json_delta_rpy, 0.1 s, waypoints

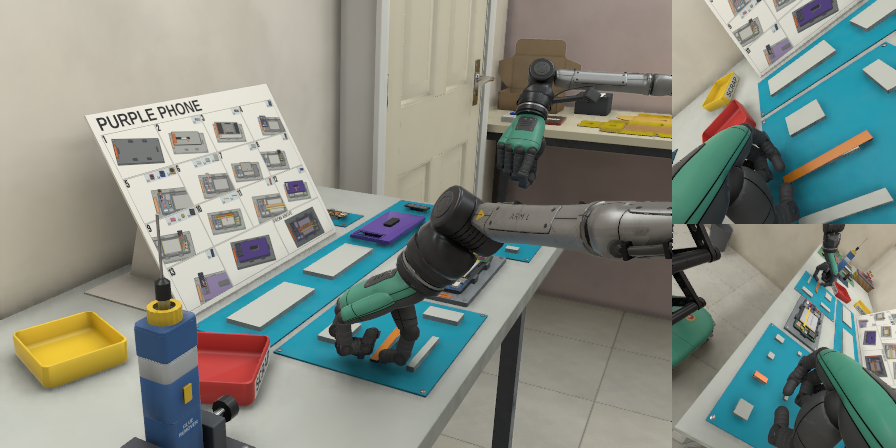R 510 -318 925, 0 -1 -100, -1 100 -1, 5, tips 18 32 106, 18 62 108, 6 43 74, -10 40 66, -21 39 60. L 524 304 855, 0 0 -100, -99 -15 0, 6, tips 18 -32 106, 18 -62 108, 7 -44 74, -10 -40 66, -21 -39 60. Base. Camera 216 945 1263, 46 -83 -31, -87 -49 1

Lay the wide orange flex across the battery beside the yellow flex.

{"right": {"position": {"x": 0.3, "y": 0.5, "z": -0.2}, "rotation": {"roll": 0.5, "pitch": 0.1, "yaw": -0.2}, "thumb": {"thumb_x": 0.3, "thumb_y": 0.2, "thumb_z": 0.4}, "index": {"index_x": 0.4, "index_y": -0.7, "index_z": 0.0}, "middle": {"middle_x": 0.0, "middle_y": 0.1, "middle_z": 0.3}, "ring": {"ring_x": -0.1, "ring_y": 0.5, "ring_z": -0.9}, "little": {"little_x": 0.2, "little_y": -0.1, "little_z": 0.0}}, "left": {"position": {"x": 0.1, "y": 0.0, "z": -0.5}, "rotation": {"roll": -0.1, "pitch": 0.3, "yaw": 0.0}, "grip": 0.05, "thumb": {"thumb_x": 0.0, "thumb_y": -2.4, "thumb_z": 0.0}, "index": {"index_x": 0.5, "index_y": 2.5, "index_z": 0.0}, "middle": {"middle_x": -0.1, "middle_y": 0.4, "middle_z": -1.3}, "ring": {"ring_x": -0.1, "ring_y": -0.9, "ring_z": -0.4}, "little": {"little_x": 0.2, "little_y": 0.0, "little_z": 0.0}}, "base": {"forward": -0.1, "left": 0.0, "turn_left": 0.0}}
